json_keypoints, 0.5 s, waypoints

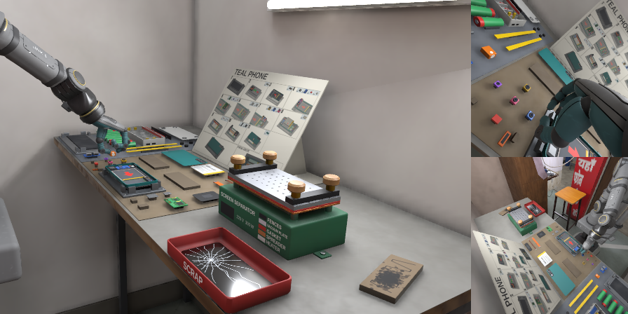R 440 147 43, 2 0 -100, 100 0 2, 6, tips 15 25 90, 15 51 91, 5 37 62. Base. Camera 98 -946 353, 53 80 -26, 84 -54 4
{"arm": {"points": [437.7, 147.3, 163.1, 426.6, 147.3, 42.9, 452.9, 147.3, 43.4], "thumb": [14.7, 24.9, 90.2], "index": [15.2, 51.1, 91.0], "middle": [5.4, 36.6, 61.7]}, "base": [0.0, 0.0, 0.000]}

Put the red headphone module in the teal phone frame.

{"arm": {"points": [403.8, 193.0, 139.4, 392.0, 193.0, 19.4, 416.7, 192.8, 19.5], "thumb": [14.7, 27.1, 90.4], "index": [15.0, 52.0, 91.0], "middle": [5.5, 36.5, 62.3]}, "base": [0.0, -0.1, 0.000]}
